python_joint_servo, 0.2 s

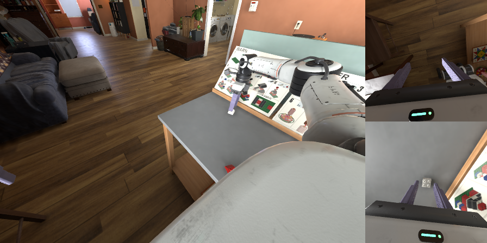R joints 92 68 -107 45 -78 80 -41, 442 -664 50, 0 0 -100, 27 -96 0, 49. L joints 97 46 -90 80 94 -96 27, 537 299 164, 0 0 -100, -12 -99 0, 106. Torso joints 316. Base. Head -37 44. Camera 136 -50 510, 58 -44 -69, -60 -80 0
right.servo_j([1.601, 1.195, -1.866, 0.781, -1.367, 1.395, -0.709])
right.gripper.move(0.049)
left.servo_j([1.700, 0.799, -1.576, 1.391, 1.643, -1.672, 0.480])
left.gripper.move(0.106)
torso.move(0.316)
base.move(0.000, 0.000, 0.000)
head.move(-0.648, 0.761)

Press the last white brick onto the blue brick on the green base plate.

right.servo_j([1.594, 1.191, -1.866, 0.774, -1.369, 1.385, -0.713])
